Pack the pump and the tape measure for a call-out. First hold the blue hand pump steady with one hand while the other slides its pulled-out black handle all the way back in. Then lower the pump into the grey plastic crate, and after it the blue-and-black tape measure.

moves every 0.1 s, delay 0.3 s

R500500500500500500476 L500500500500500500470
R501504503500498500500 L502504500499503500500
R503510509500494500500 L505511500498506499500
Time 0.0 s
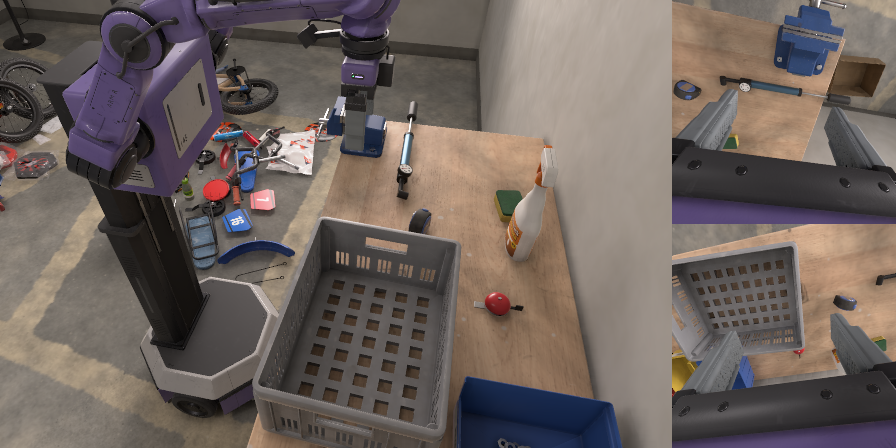C545 R513608415500600500519500598094e431570423 L524618545500600500519500598094e455585588

R505520517500490499500 L509521501497512498500
R508528525501485499500 L514530502496517497500
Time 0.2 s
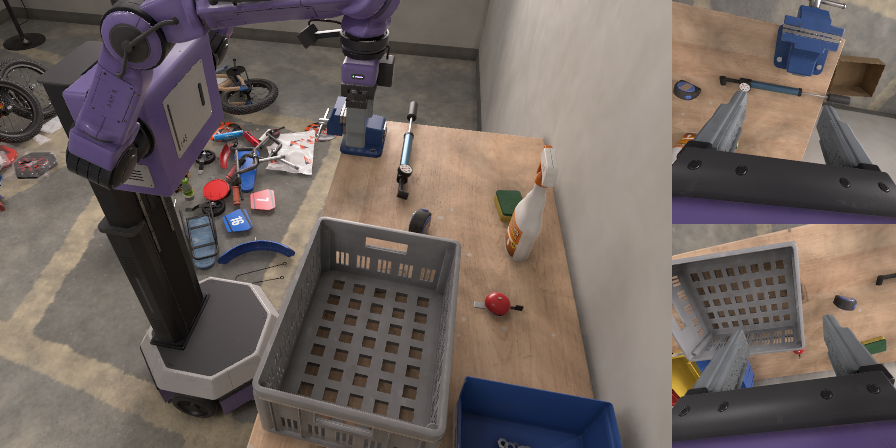C545 R513608415500600500519500598070e431570423 L524618545500600500519500598064e455585588

R510534531501482499500 L517536503495521496500
R511538534501480499500 L518539503494522496500
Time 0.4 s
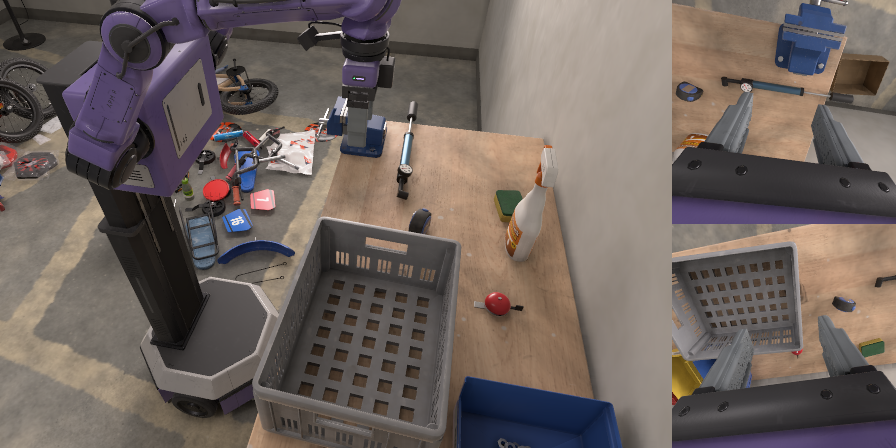C545 R513609416500600500516500599070e431570423 L525619545501600499522501598064e456586588

R512540535501479498500 L518540503494523496500
R511541535501479498500e509506498 L518540503494523496500e510532515
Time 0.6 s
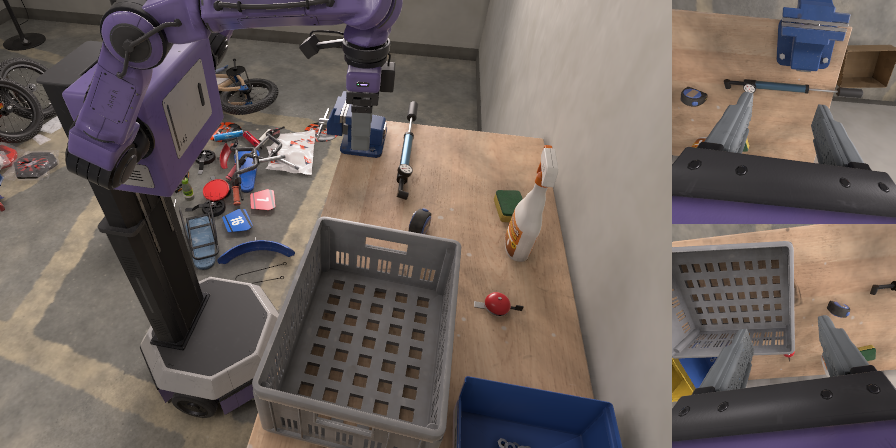C545 R514614420501600500507500600070e431570424 L527624545502600497531503595064e457588590

R511541534501478498500e511508496 L518540502493523495500
R511541534501478499500e514510497 L518540502493523495500
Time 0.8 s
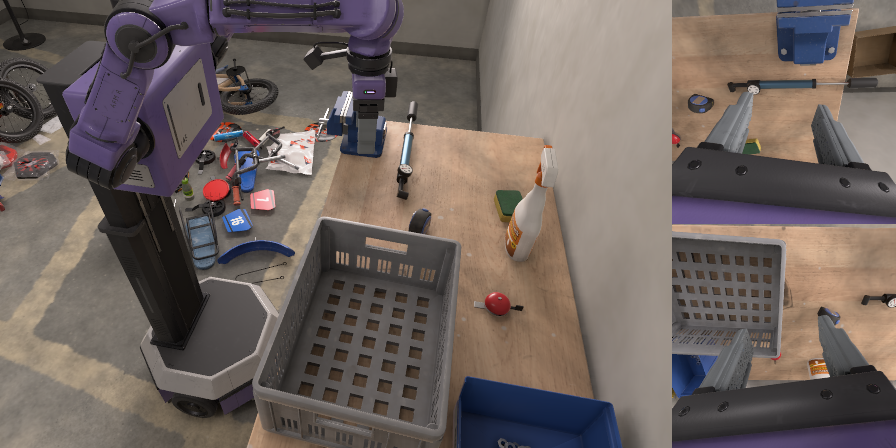C545 R516620426501600501496499600070e432571424 L530630546503600493543505590064e459593593

R511540535501478498500 L518541502493524495500
R511541535501479498500 L518541502494524496500
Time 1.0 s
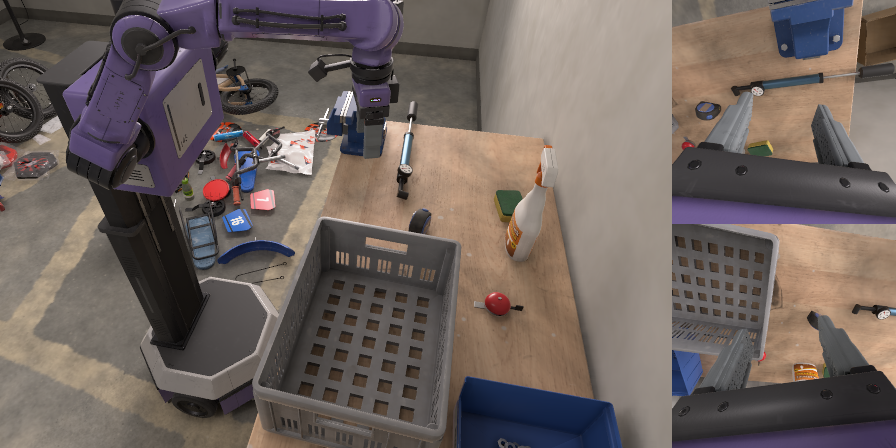C545 R518627432502600501485499599070e433572425 L533637547504599489554507584064e460597595

R511541536501479498500 L517541502494524496500
R511541535501479499500 L517540503494523496500
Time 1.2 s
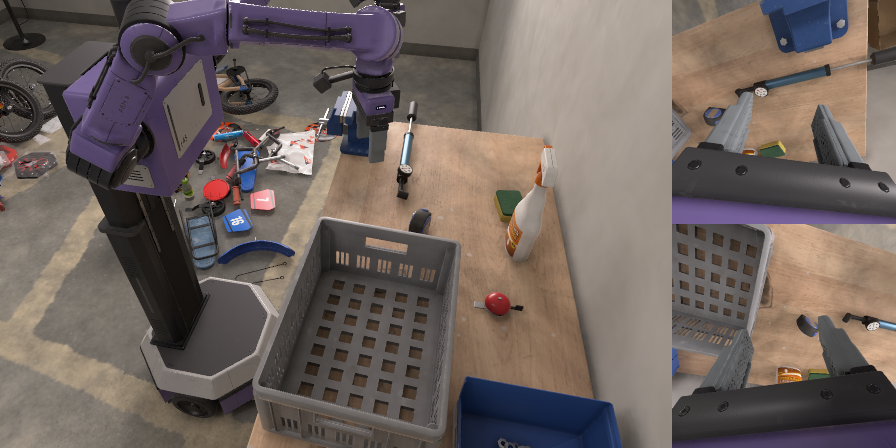C545 R520633437502600502472499596070e435573424 L536643547505599485565508576064e462603597

R511541535501478499500 L517540503494523495500
R512541535501478498500e522521503 L517540503494523495500
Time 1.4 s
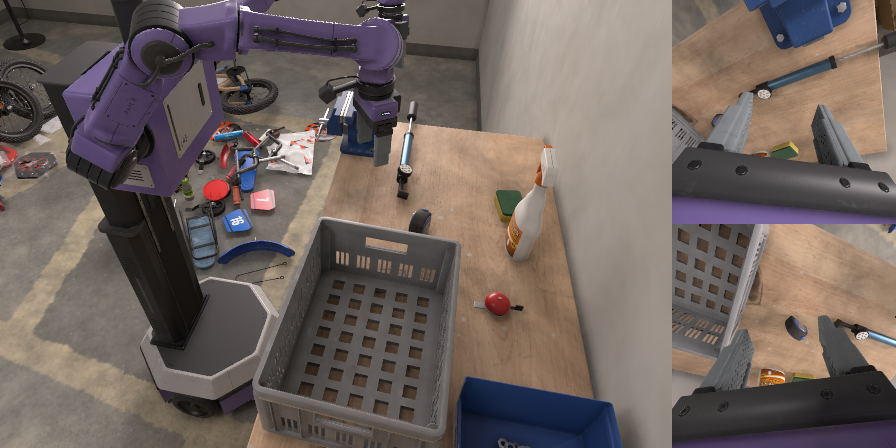C545 R521640443503600503461499592070e437575425 L539650547505598481575509566064e463606598

R511541535501478498500e523523502 L517540502494523495500
R511540535501479498500 L517540502494523496500
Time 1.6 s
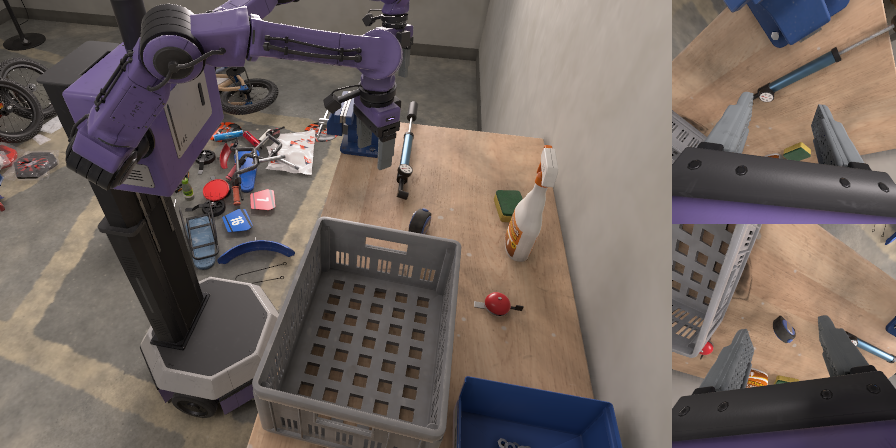C545 R523646448503600503451499587070e440577426 L542656548504597477583510556064e465610598

R511540535501479498500 L517540502494523496500
R511540535501479498500 L517540502493524495500
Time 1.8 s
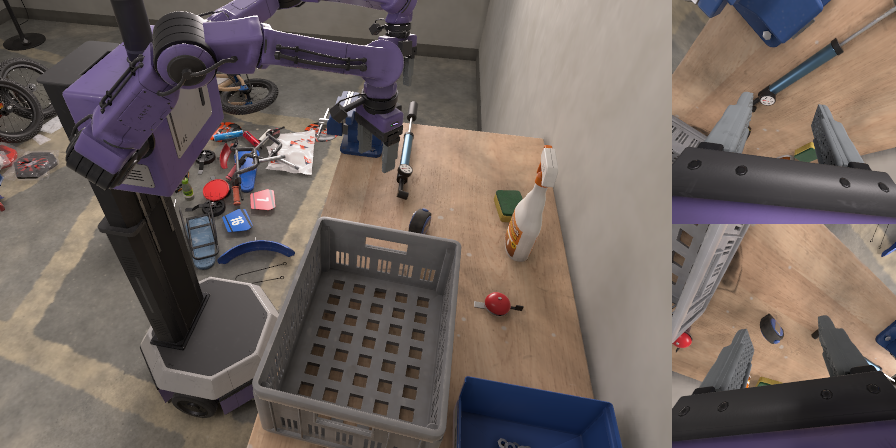C545 R525653454503600504440499580070e444580427 L544663548504596473589509544064e466613598

R511541535501479498500 L517541503493524495500
R511541535501478499500e523535510 L517540503493524495500
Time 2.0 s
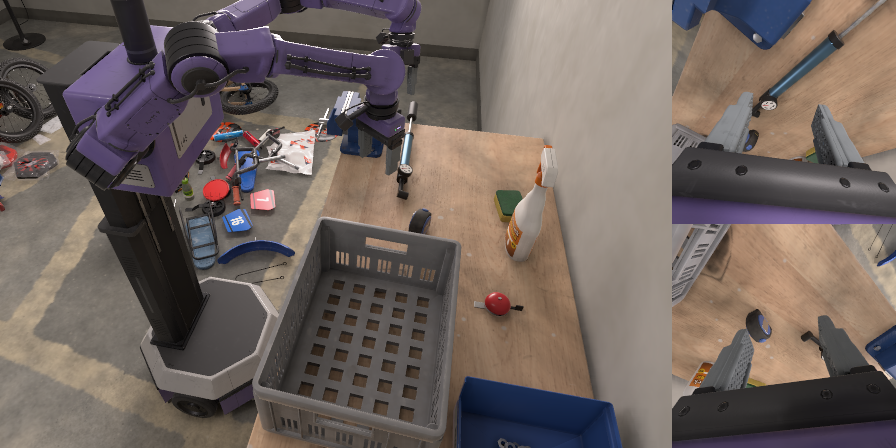C545 R527659459503600505431499573070e448584427 L547669548502595470594508532064e468616597

R511540534501479499500 L516540503494523496500e516525482
R511538532501480499500 L516538502494522496500e516526479
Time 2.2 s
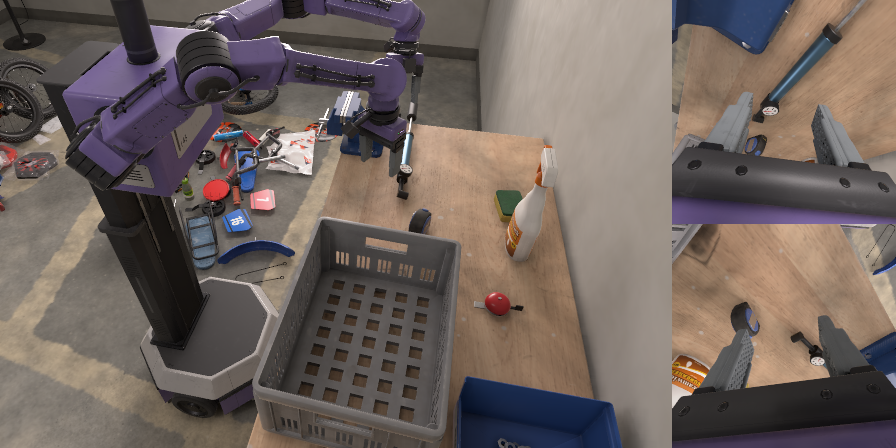C545 R528666465503600505423499564070e451588429 L550675549500594466598507519064e470619596

R509533528501483498500 L513534502495519496500
R507526522501486498500 L511527502496516496500
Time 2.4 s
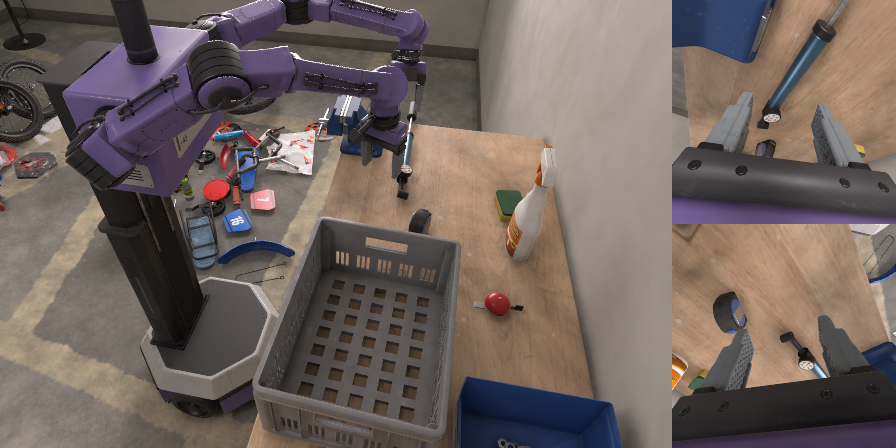C545 R530672471503600506416499555070e454593432 L553682550497593463600505506064e473622593

R504517515501491499500 L507518502
L503509501499506498500
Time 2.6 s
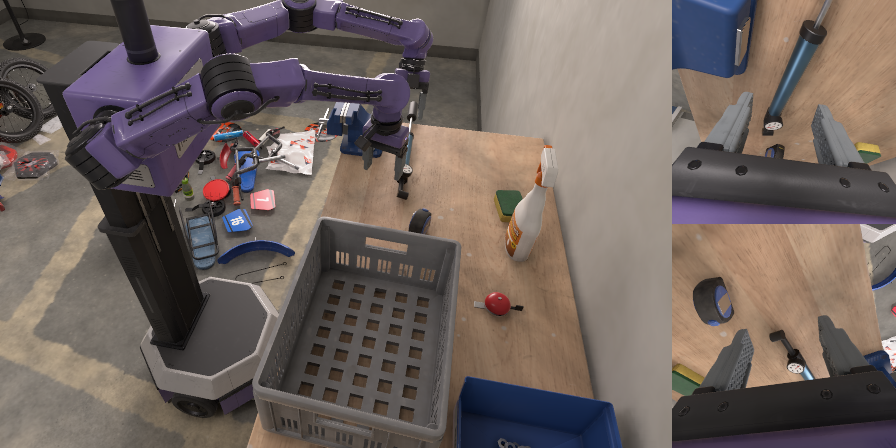C545 R532679476503600507411499545070e458600434 L555688550494592460600503493064e476627590

hold
hold
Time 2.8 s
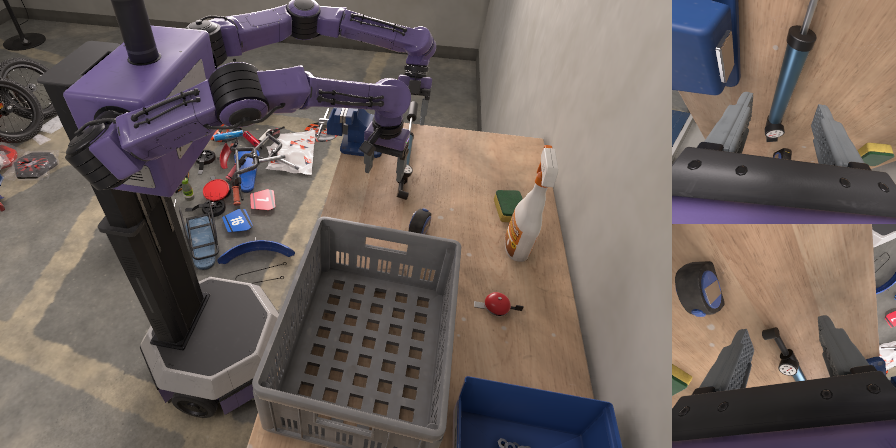C545 R533683479503600508407500538070e460604436 L557693550492591459599501484064e478630587

R500500500 L500500500500500500500
hold
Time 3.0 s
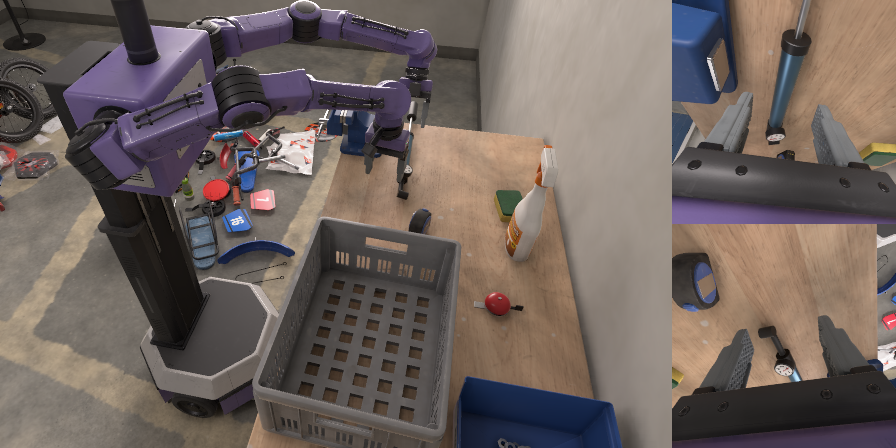C545 R533684481503600508407500536070e461607437 L557694550492591458598500481064e479632585

hold
L500511500
L501523500
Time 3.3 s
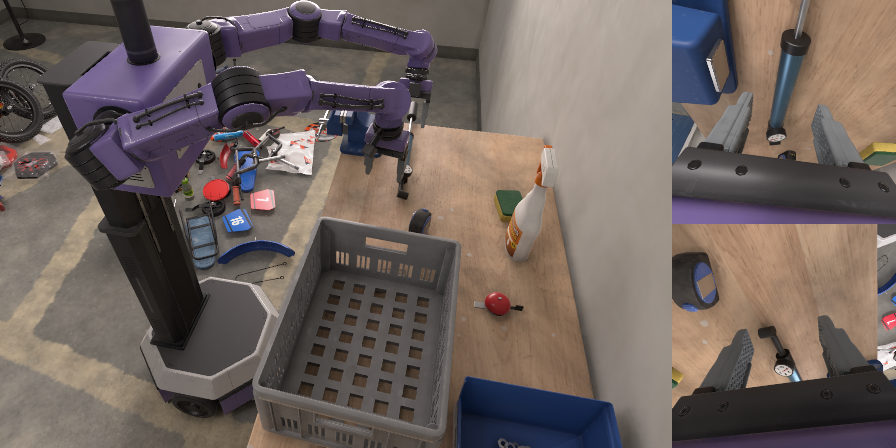C545 R533684481503600508407500536070e461607437 L557694550492591459598500481064e479632585

L501536501
L501541501
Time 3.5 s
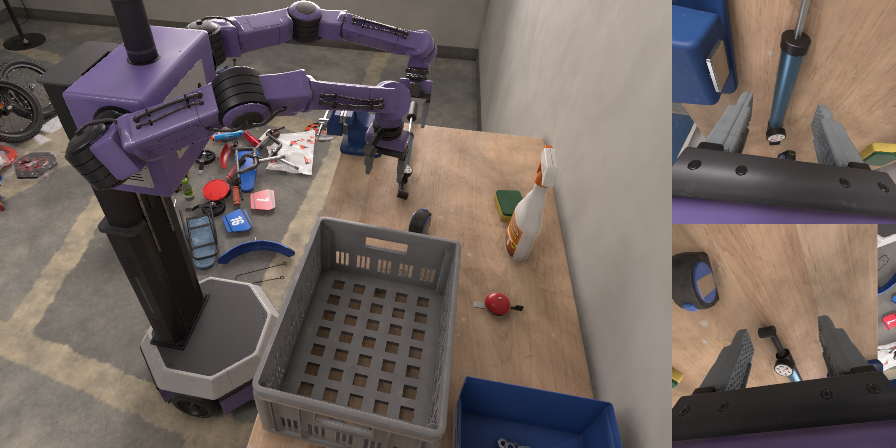C545 R533684481503600508407500536070e461607437 L557694550492591458598500481064e480632585

L501540501
L501534501
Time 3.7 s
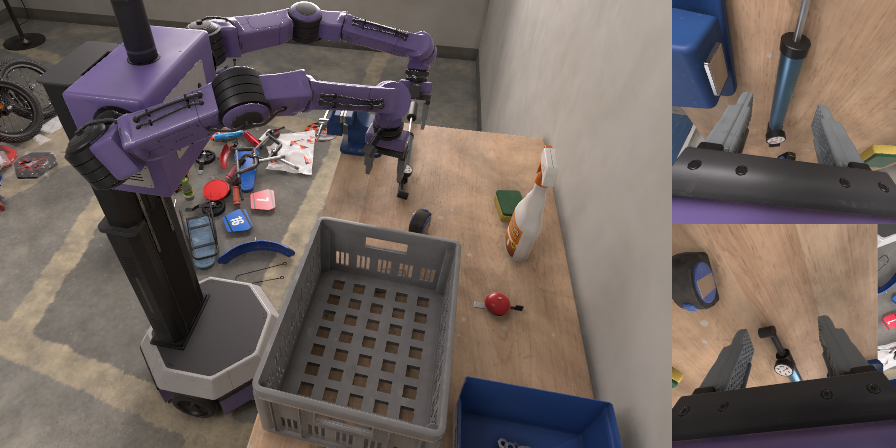C545 R533684481503600508407500536070e461607437 L557696550492591458598500481064e480633584

L500523500
hold
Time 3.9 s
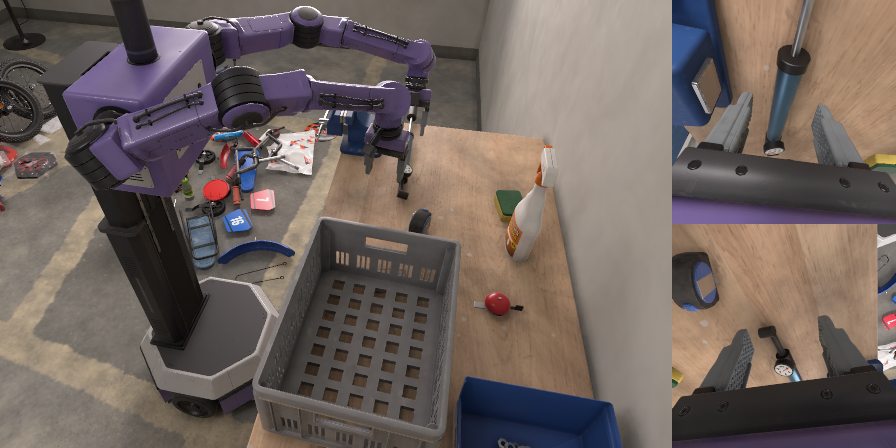C545 R533684481503600508407500536070e461607437 L558703551492591458598500481064e481636583

hold
L500501500500500500460
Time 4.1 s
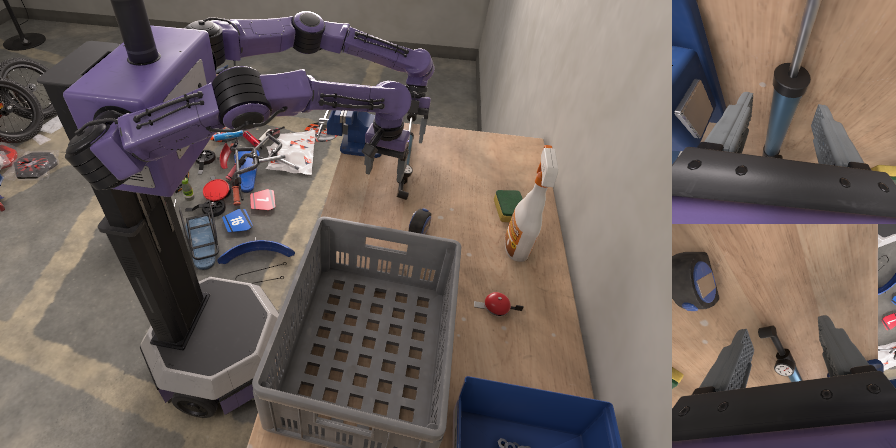C545 R533684481503600508407500536070e461607437 L558709551492591458598500481064e481638581

L500500500500500500460
L500500500500500500460
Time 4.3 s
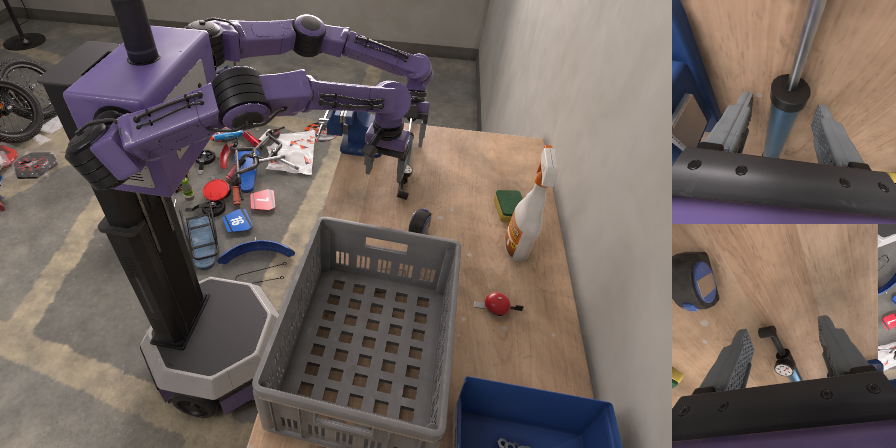C545 R533684481503600508407500536070e461607437 L558712551492591458598500481064e482640580

L500500499500500500473
L500498499
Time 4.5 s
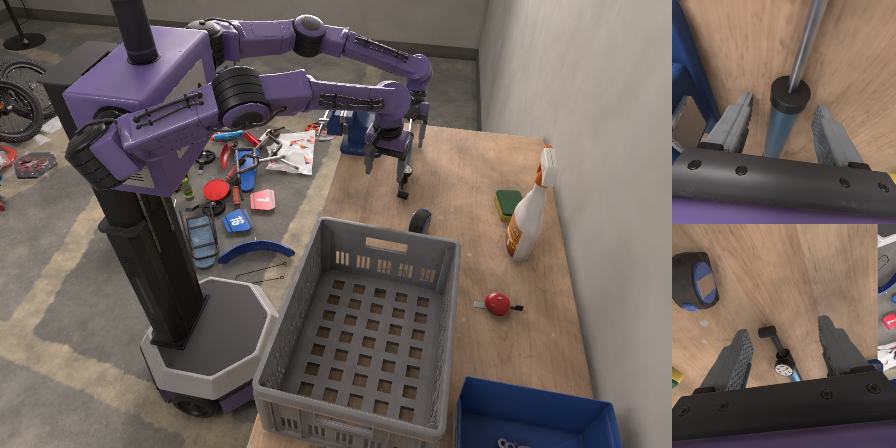C545 R533684481503600508407500536070e461607437 L558712551492591458598500481052e482640580

L498490495500501500500
L496480490500502500500
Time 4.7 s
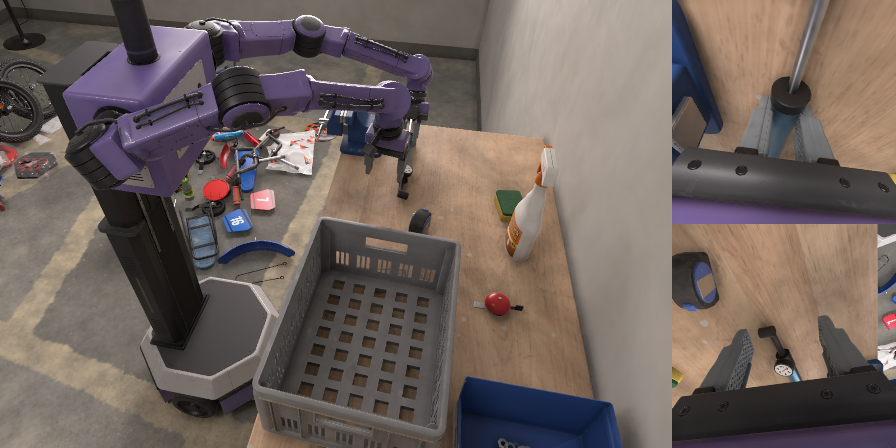C545 R533684481503600508407500536070e461607437 L558712551492591458598500481027e482640580

R499499500 L491472477500504500500
L486470463500505500500e496485509
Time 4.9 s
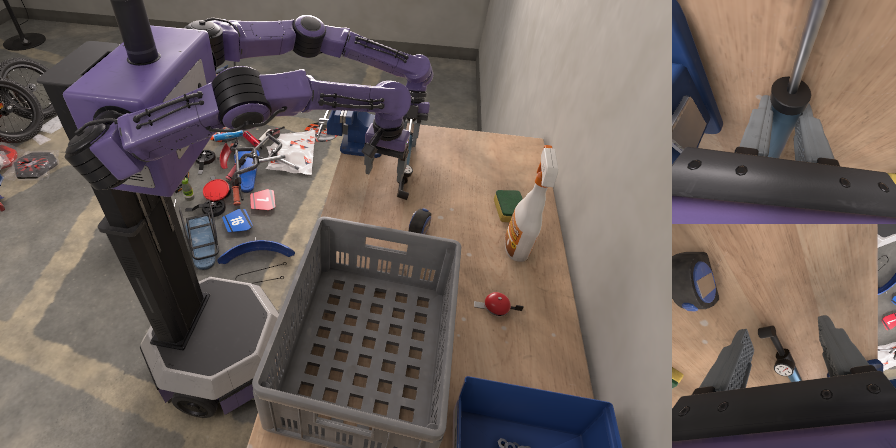C545 R533684481503600508407500536070e461607437 L558712551492591458598500481027e482640580

L481477450500505500500
L479484442499505500500
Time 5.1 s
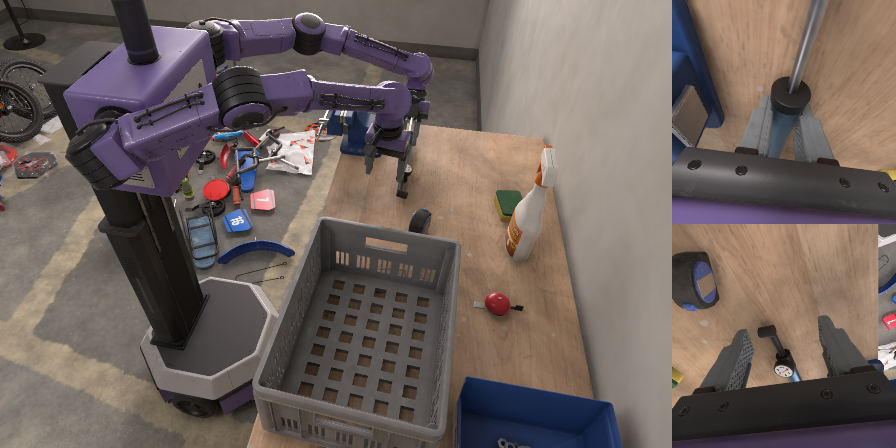C545 R533684481503600508407500536070e461607437 L557709549491591459598500480027e481639581

L478491439499505500500
L478495438499506500500
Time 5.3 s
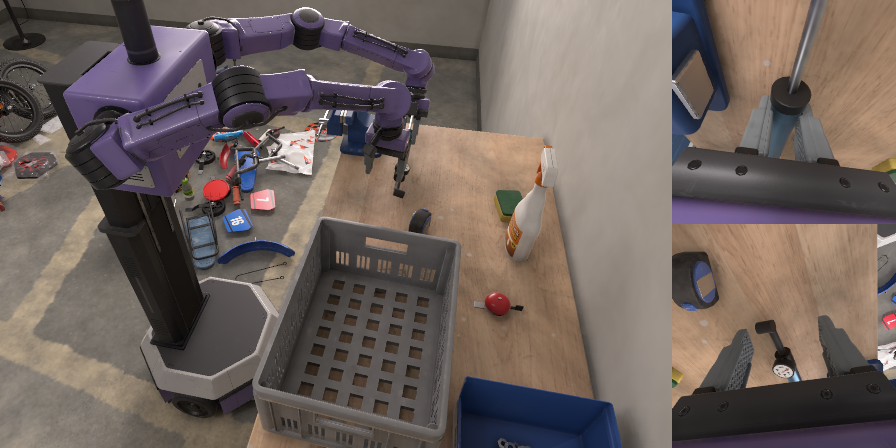C545 R533684481503600508407500536070e461607437 L555705543490591459597500477027e481636582

L477496438499506500500
L477496438500506500500e508497483
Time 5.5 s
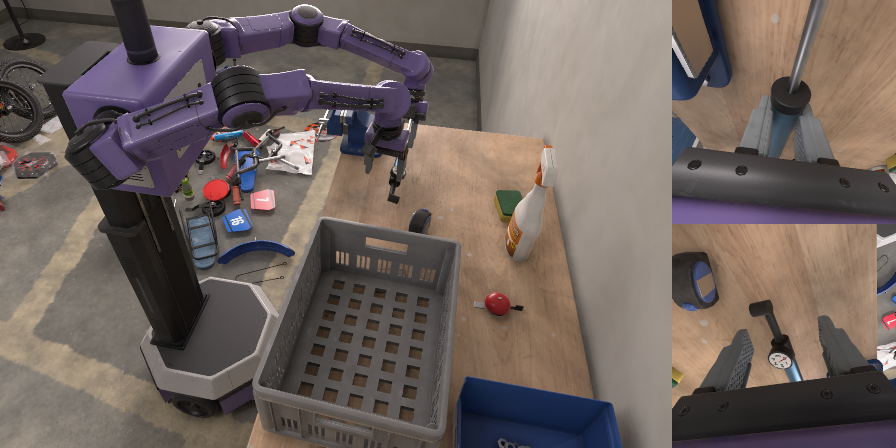C545 R533684481503600508407500536070e461607437 L552702534490591460597500475027e480634583

L477496440500505500500
L479496443500505500500
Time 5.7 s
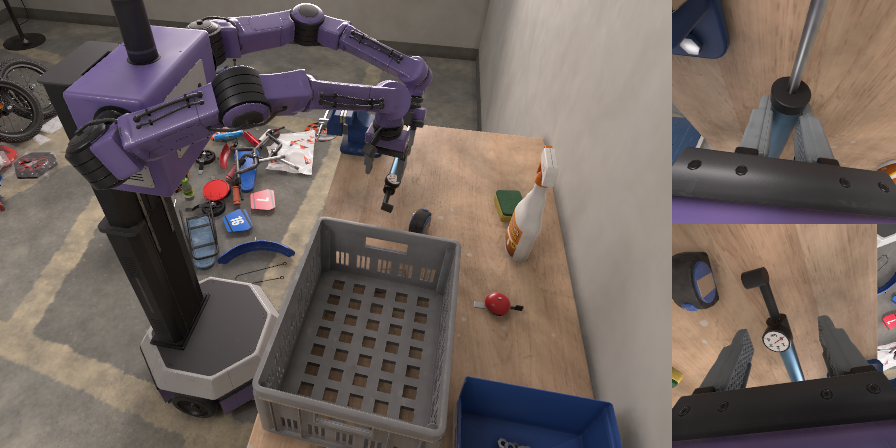C545 R533684481503600508407500536070e461607437 L549702524488591460596500472027e481633582

L483497454499504500500
L487497464499503500500
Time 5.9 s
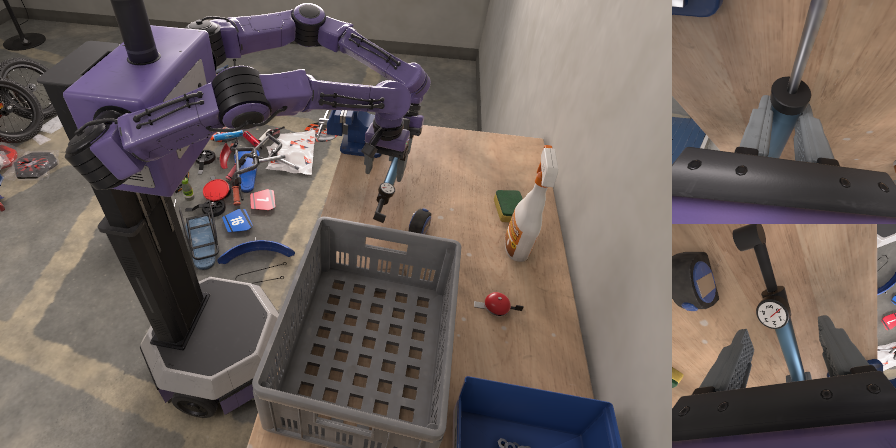C545 R533684481503600508407500536070e461607437 L545701514487591460595500469027e482632579

L492498479
L495498489
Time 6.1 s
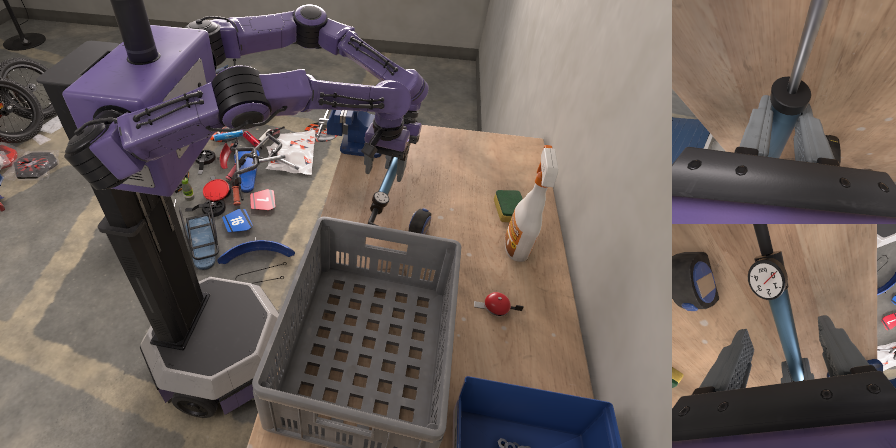C545 R533684481503600508407500536070e461607437 L542701505486591461594500467027e484631576

hold
hold
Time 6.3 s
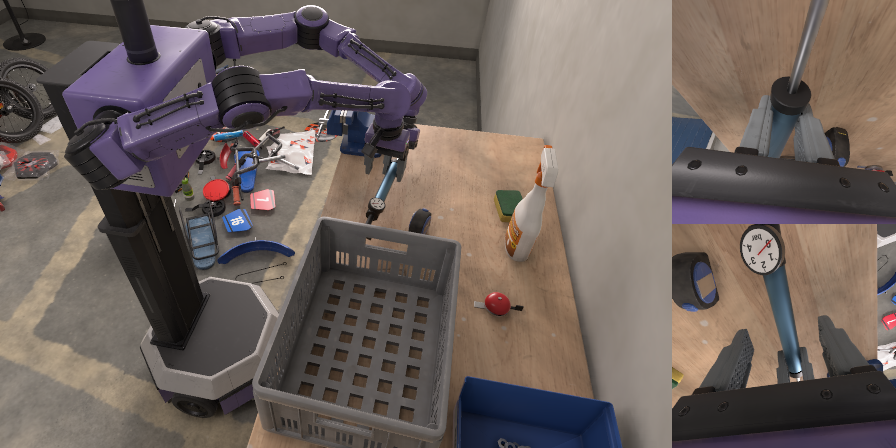C545 R533684481503600508407500536070e461607437 L540701500486591461594500465027e485631573

hold
R500511500
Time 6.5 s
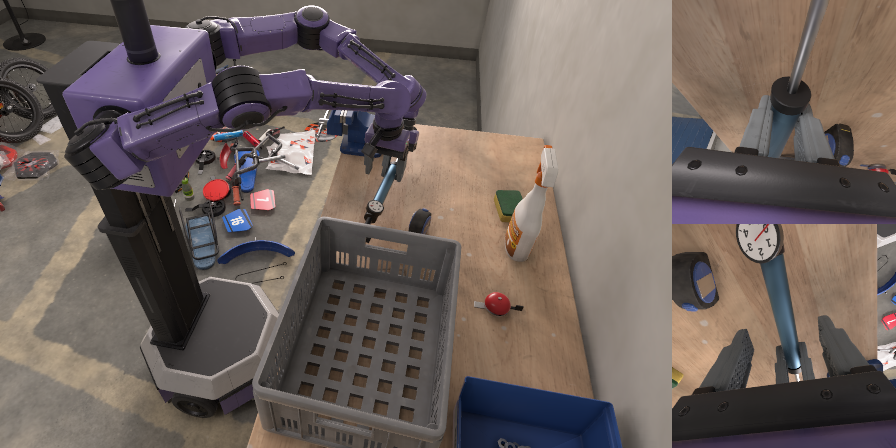C545 R533684481503600508407500536070e461607437 L540700498486591461594500465027e485631572

R501522501
R501535503e507523499
R501540504e507526499
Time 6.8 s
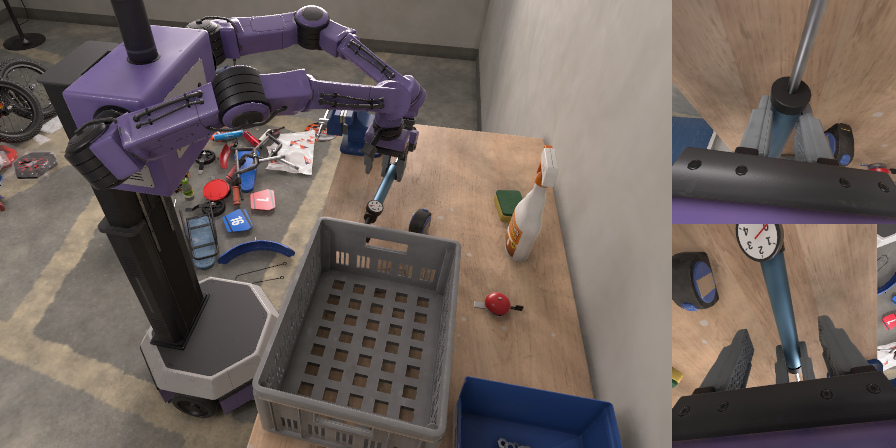C545 R533684481503600508407500536070e461607437 L540700498485591461594500465027e485630572

R501539504
R501533503
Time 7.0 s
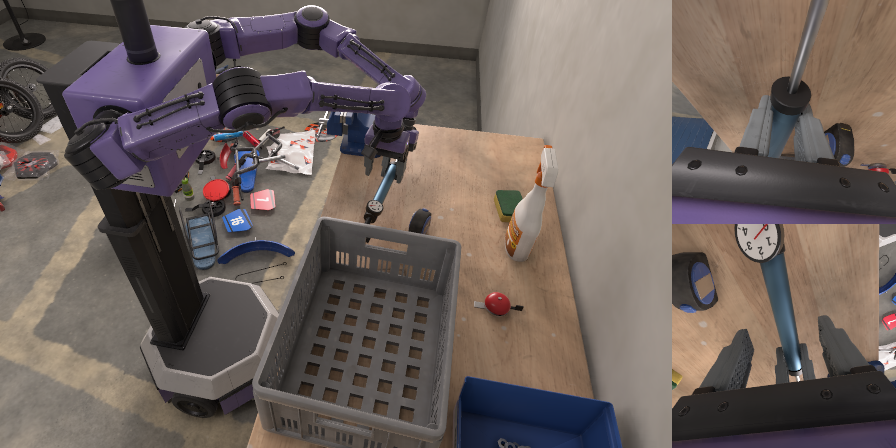C545 R533687481503600508407500536070e461608438 L540700498486591461594500465027e485630572

R500522502
hold
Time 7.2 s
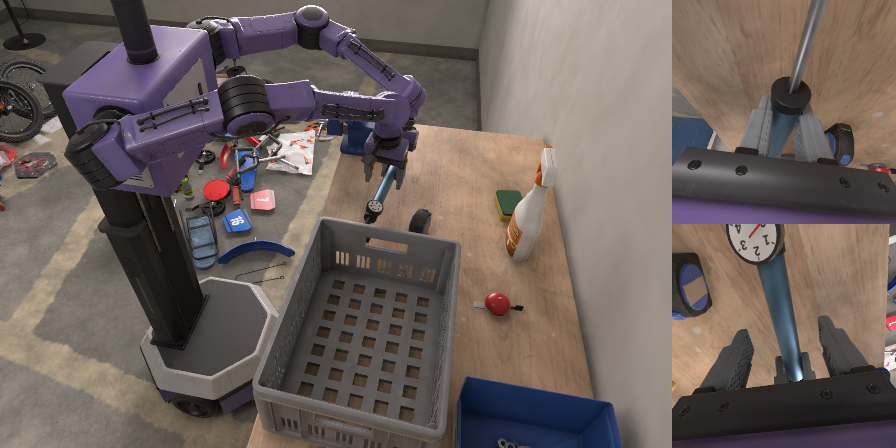C545 R533693481503600508407500536070e462612437 L540700498486591461594500465027e485631572

hold
R499500500500500499460
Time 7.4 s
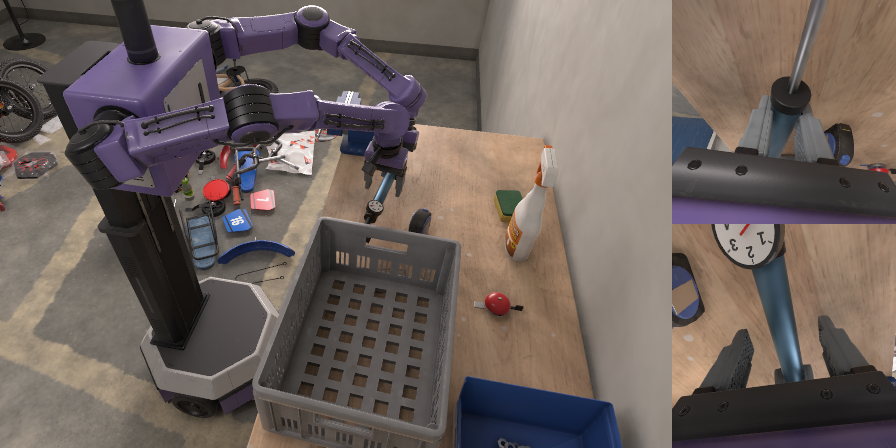C545 R534699482502600508407499536070e463616438 L540700498485591461594500465027e485630572

R499500499500500500460
R500499499500500500460
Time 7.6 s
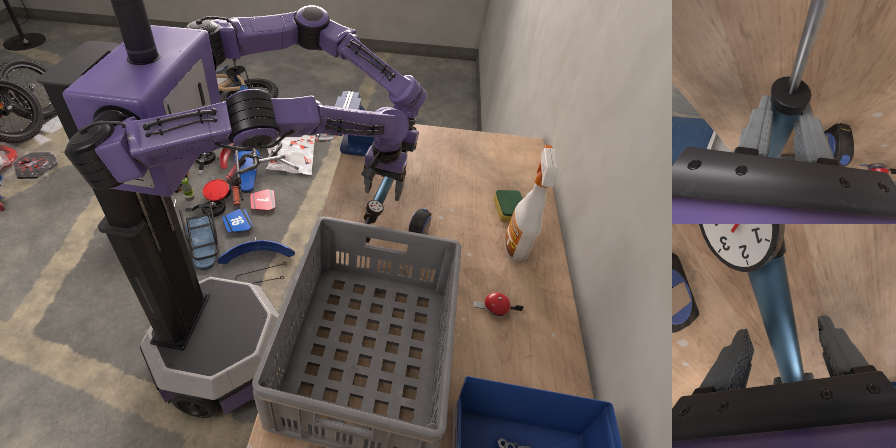C545 R534701482503600508407500536070e464618438 L540700498486591461594500465027e485630572

R500499500500500500470
hold
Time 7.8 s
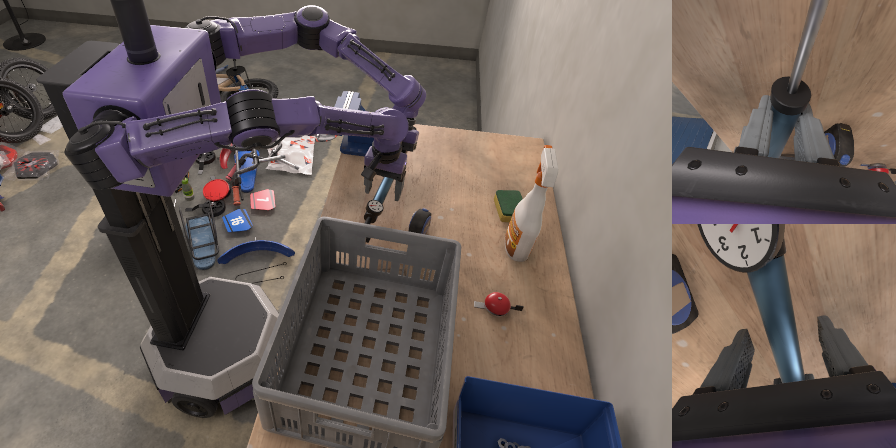C545 R534702482503600508407500536055e464618438 L540700498485591461594500465027e485630572

hold
hold
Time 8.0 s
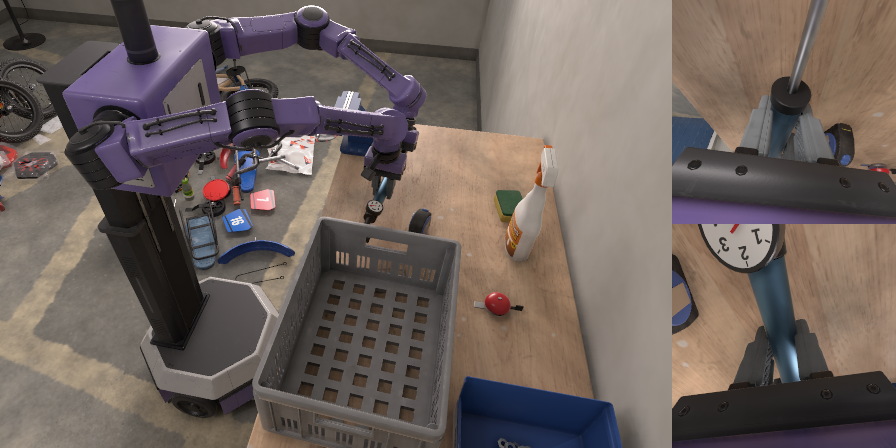C545 R534702482503600508407500536026e464618438 L540700498485591461594500465027e485631572

hold
L500500500500500500532
hold
R500500500
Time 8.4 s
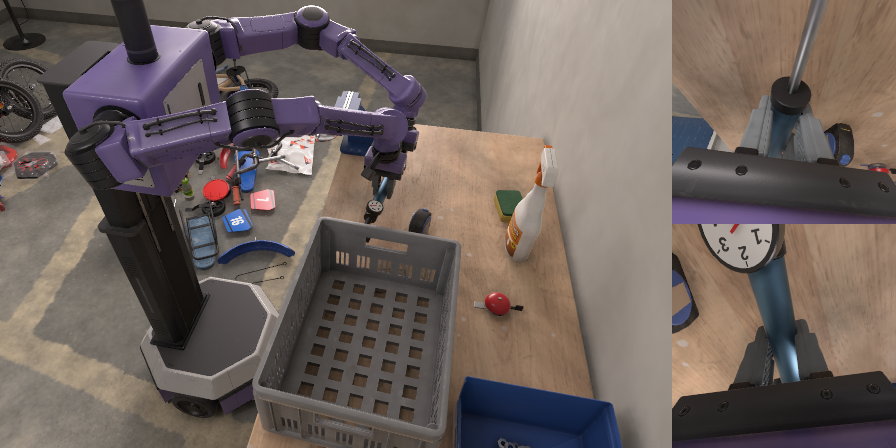C545 R534702482503600508407500536026e464618438 L540700498485591461594500465027e485631572

hold
L500500502
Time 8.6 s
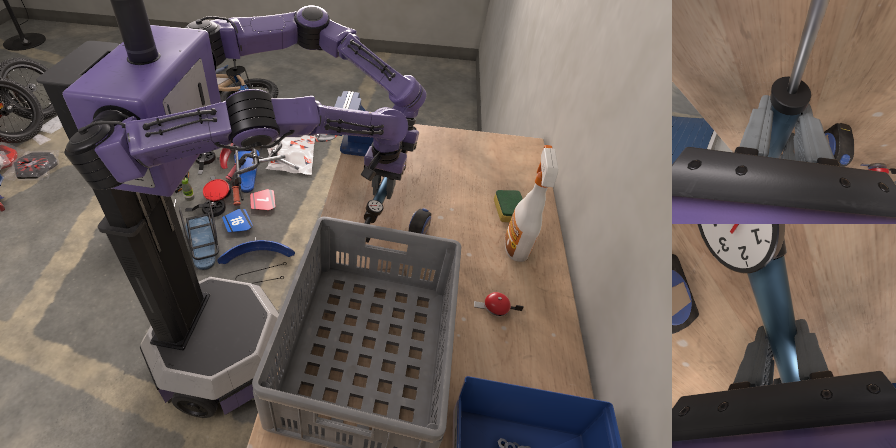C545 R534702482503600508407500536026e464618438 L540700498485591460594500465038e485630572

L503500511
L508501523
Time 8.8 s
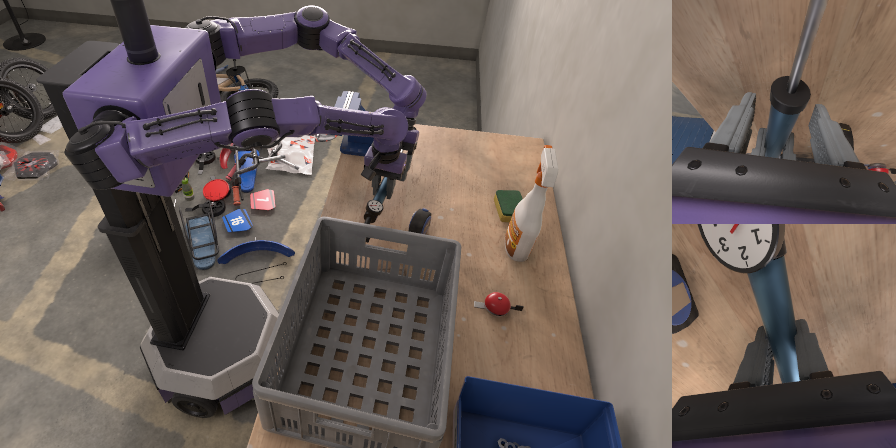C545 R534702482503600508407500536026e464618438 L540700498485591460594500465059e485631572

L515501539
L520501551e495507516
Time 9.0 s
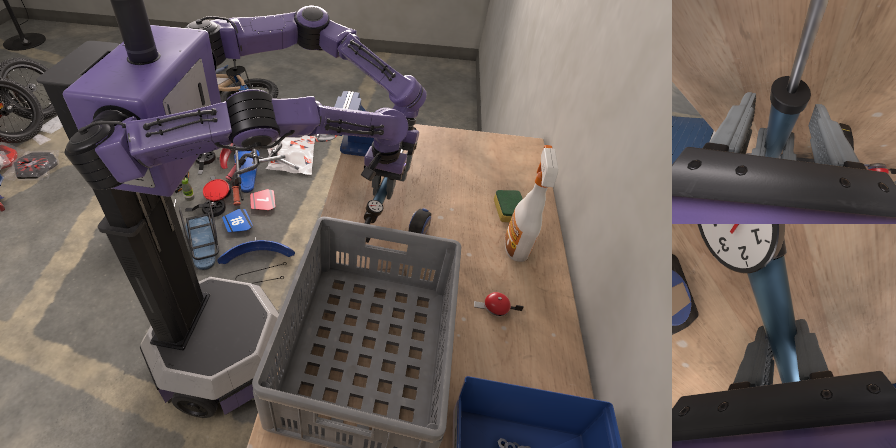C545 R534702482503600508407500536026e464618438 L540700498485591461594500465059e485631572

L524502560e493509516
L525502563
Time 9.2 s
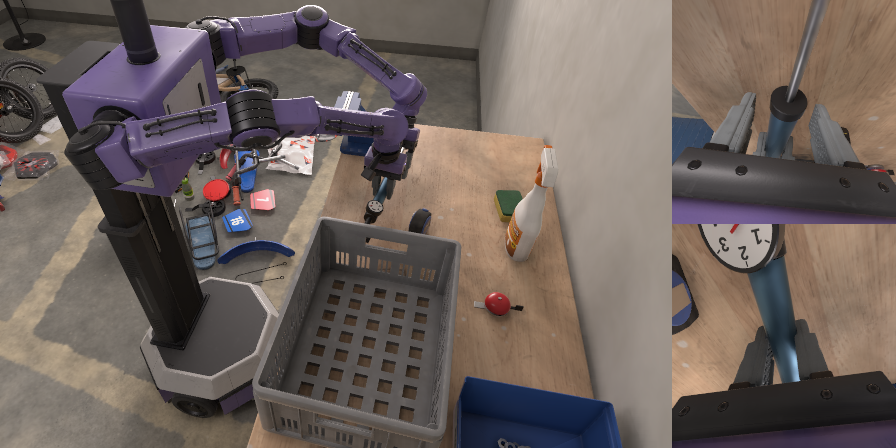C545 R534702482503600508407500536026e464618438 L541701502485591461594500465059e485631573

L524502563
L523502559
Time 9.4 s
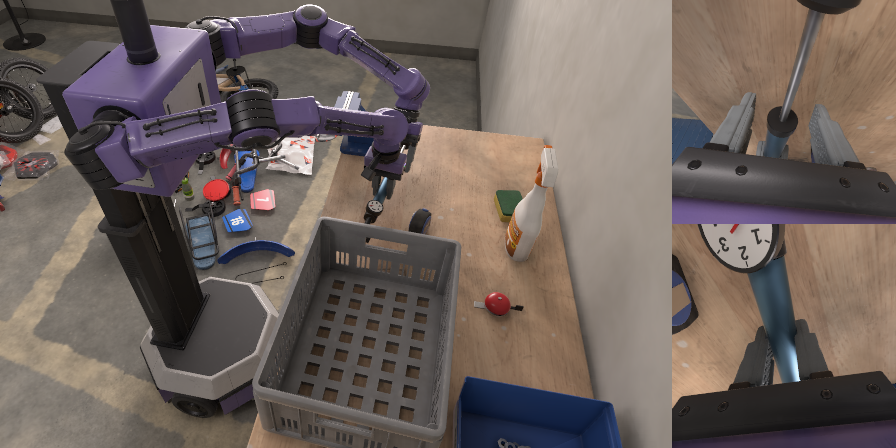C545 R534702482503600508407500536026e464618438 L544701510485591460594500465059e484631576

L519501550
L514501539
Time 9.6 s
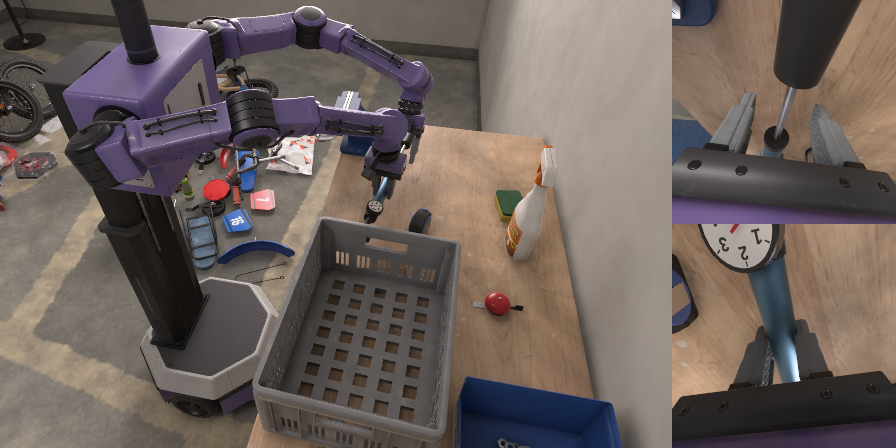C545 R534702482503600508407500536026e464618438 L548701520485591460594500465059e483633578

L508501524
L504500512
